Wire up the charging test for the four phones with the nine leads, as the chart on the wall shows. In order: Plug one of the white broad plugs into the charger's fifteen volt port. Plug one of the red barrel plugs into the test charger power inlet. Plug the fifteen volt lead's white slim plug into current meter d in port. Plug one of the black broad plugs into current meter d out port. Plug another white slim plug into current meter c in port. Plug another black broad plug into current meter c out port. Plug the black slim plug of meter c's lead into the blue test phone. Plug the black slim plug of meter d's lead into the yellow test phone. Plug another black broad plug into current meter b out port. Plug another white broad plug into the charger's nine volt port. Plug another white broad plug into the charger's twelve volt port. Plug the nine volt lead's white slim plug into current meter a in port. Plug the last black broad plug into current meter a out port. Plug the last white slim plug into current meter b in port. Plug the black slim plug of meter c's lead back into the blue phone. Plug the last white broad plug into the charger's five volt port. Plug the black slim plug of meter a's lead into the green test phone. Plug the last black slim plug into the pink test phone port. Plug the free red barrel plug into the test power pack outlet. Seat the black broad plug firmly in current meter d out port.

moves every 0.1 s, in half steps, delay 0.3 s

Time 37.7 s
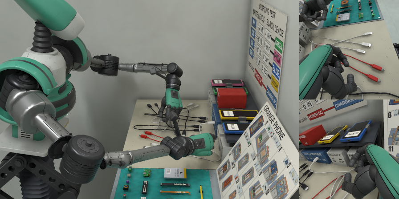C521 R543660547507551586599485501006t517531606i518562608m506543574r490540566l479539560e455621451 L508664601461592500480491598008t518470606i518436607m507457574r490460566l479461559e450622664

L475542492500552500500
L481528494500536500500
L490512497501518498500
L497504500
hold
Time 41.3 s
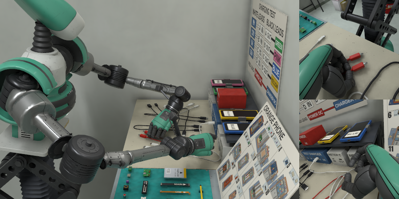C521 R543660547507551586599485501006t517531606i518562608m506543574r490540566l479539560e455621451 L499682599468593520554500584000t518461606i519448607m506457570r490460562l479461556e460631650

Lt502486492i503513491m500500497r500499497l500500498
Lt502485491i503515490m500500497l500499498
L502482501500496500500t502482488i503517487m500499498r499499498e502490510
L504450501500490500500t502480487i504519486e500480518
L511430502500472500500t502483490i503516489m500499499r500499499l500499499
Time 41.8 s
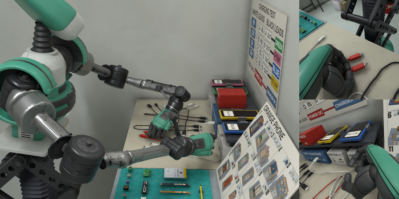C521 R543660547507551586599485501006t517531606i518562608m506543574r490540566l479539560e455621451 L499682599468593520554500584000t518462606i519448608m507457565r490459558l479460553e460631650

L523432504500448500500t501487493i502512493m500499498r500499499
L529450506499432502500t501488493i502511493
L532466506499428502500t502485491i503513491m500499500r500498499
L530482505499428502500t502483489i503515489
L530492505499428502500t503481488i504516488m500500501r500499500
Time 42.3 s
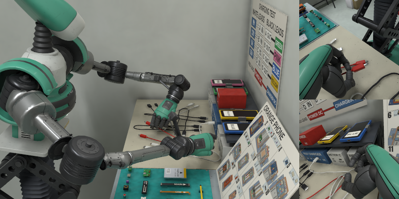C521 R543660547507551586599485501006t517531606i518562608m506543574r490540566l479539560e455621451 L501670599465593514535499594000t518462607i519449608m507455563r490458556l478458551e459627655

L529500506500426500500t503480486i504518486e454478542
L529502506500426500500t503479485i504519485e451472542
L527502505500428500500e452470538
L527500505498428499500
L527500505498428499500
